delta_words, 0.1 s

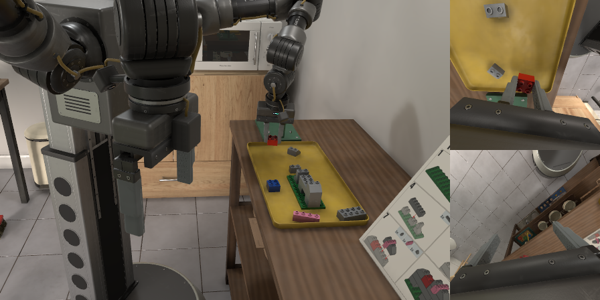R -67 280 413, 0 100 0, 38 0 92, 110. L 171 541 1140, 2 99 17, -99 0 11, 31. Base. Camera 603, 2 46 89, 100 -4 0

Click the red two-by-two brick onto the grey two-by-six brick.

R right 1 down 1 near 2 tipaway 0 L right 19 up 13 near 60 ccw 3 close 31 B500500500
